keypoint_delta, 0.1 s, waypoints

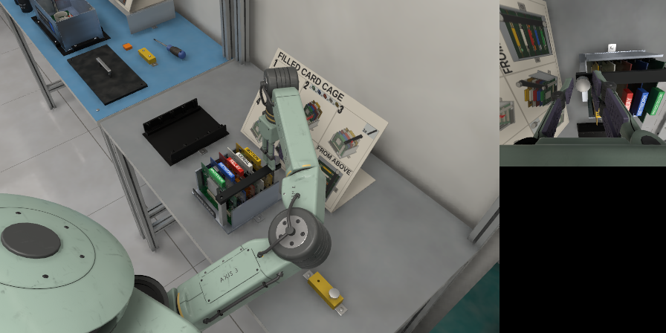R 69 830 745, 0 100 0, -82 0 -57, 32. Base. Camera 989, 0 76 65, 100 0 0

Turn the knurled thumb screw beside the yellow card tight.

R500501500481500516518500483 B500500500
